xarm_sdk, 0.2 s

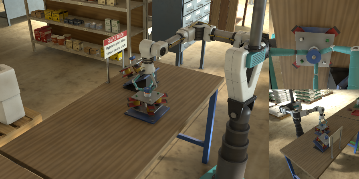R 468 235 118, 0 0 -100, 98 -20 0, 37, tips 0 -27 166, 22 11 166, -16 17 166. Base. Camera -650 1309 988, 66 -58 -48, -66 -75 -1
arm.set_servo_cartesian([467.5, 234.9, 118.2, -179.9, 0.2, 78.2])
arm.set_gripper_position(180)
arm.move_thumb(0.0, -27.0, 166.4)
arm.move_index(22.4, 10.9, 166.1)
arm.move_middle(-15.7, 16.5, 166.2)
base.move(0.0, 0.0, 0.0)

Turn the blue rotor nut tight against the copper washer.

arm.set_servo_cartesian([465.1, 235.1, 120.1, -180.1, 0.0, 77.5])
arm.set_gripper_position(113)
arm.move_thumb(0.0, -24.5, 164.9)
arm.move_index(17.5, 9.8, 164.6)
arm.move_middle(-12.1, 12.5, 164.2)
base.move(-0.2, -0.1, 0.0)
